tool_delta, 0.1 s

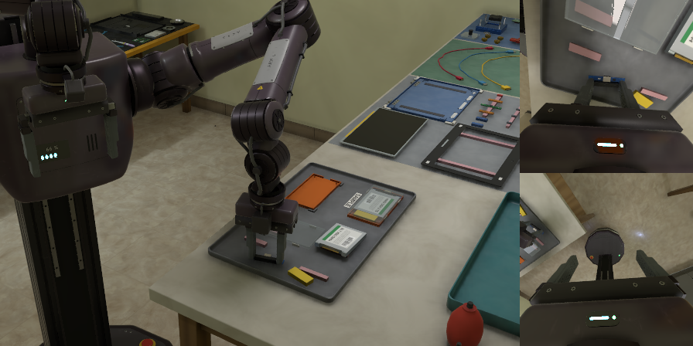R -281 476 879, 0 100 0, -86 0 -52, 110. L 20 762 1021, 0 100 0, 96 0 -29, 46. Base. Camera 785, 0 49 87, 100 -1 0

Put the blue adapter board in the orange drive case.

R500500500500500500500 L500501493500500500490 B500500500
